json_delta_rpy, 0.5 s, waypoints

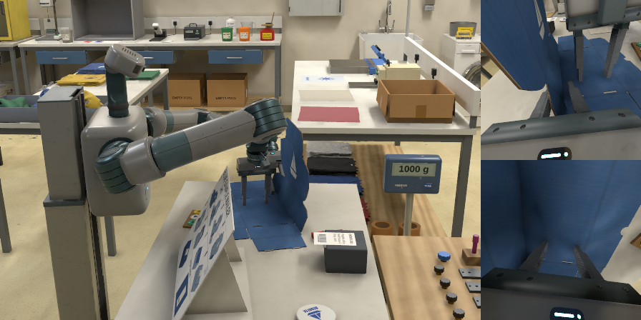R 481 103 817, -2 20 -98, -100 -9 0, 67. L 573 156 830, 8 -84 -53, -100 -10 0, 38. Base. Camera 308 -1780 1617, 6 94 -33, 100 -7 -2

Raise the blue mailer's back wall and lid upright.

{"right": {"position": {"x": -0.3, "y": 0.3, "z": -9.9}, "rotation": {"roll": 0.3, "pitch": 0.2, "yaw": -0.2}, "grip": 0.53}, "left": {"position": {"x": -0.4, "y": -0.9, "z": -0.7}, "rotation": {"roll": 0.0, "pitch": 0.1, "yaw": 0.0}, "grip": 0.00}, "base": {"forward": 0.1, "left": 0.0, "turn_left": 0.0}}
